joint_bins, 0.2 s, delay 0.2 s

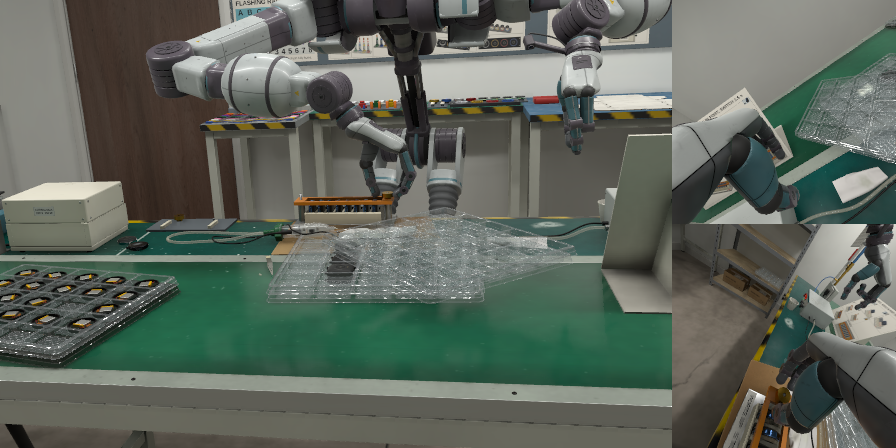R joints 100 36 -95 120 77 -47 -12, 498 81 85, 1 0 -100, -7 100 0, 30, tips 20 33 153, 34 83 154, 8 84 154. L joints 64 95 -48 127 55 -54 57, 580 480 208, 1 0 -100, -98 -17 -1, 30, tips 22 -23 153, 22 -93 155, 9 -54 92. Torso joints 440. Base. Camera 1962 519 441, -90 -35 -27, -34 94 -6

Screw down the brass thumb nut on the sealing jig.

128 116 131 111 161 97 57 63 128 131 128 128 127 128 128 128 128 128 128 128 128 128 129 128 64 128 128 128 128 128 128 128 128 128 129 128 128 128
